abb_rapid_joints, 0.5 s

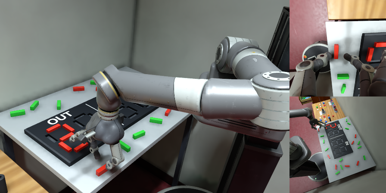R joints -104 83 -79 121 64 87 -17, 398 304 855, 6 -3 -100, 91 -41 6, 37, tips 0 -31 176, 30 124 157, 0 29 178, -30 124 157. Torso joints 796. Camera 154 883 1439, 20 -86 -48, -95 -28 11
MoveAbsJ [-104.0,82.9,-78.7,121.3,63.8,87.1,-17.3], vmax, fine, tool0;
g_MoveTo 36.6;
Set_thumb [0.0,-31.1,175.8];
Set_index [30.3,124.5,156.7];
Set_middle [0.0,28.9,178.1];
Set_ring [-30.3,124.4,157.3];
Set_torso [795.9];

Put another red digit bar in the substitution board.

MoveAbsJ [-103.5,84.5,-77.7,120.8,65.3,87.8,-18.4], vmax, fine, tool0;
g_MoveTo 26.9;
Set_thumb [0.0,-26.1,175.9];
Set_index [30.3,123.8,157.4];
Set_middle [0.0,23.9,178.1];
Set_ring [-30.3,124.0,157.7];
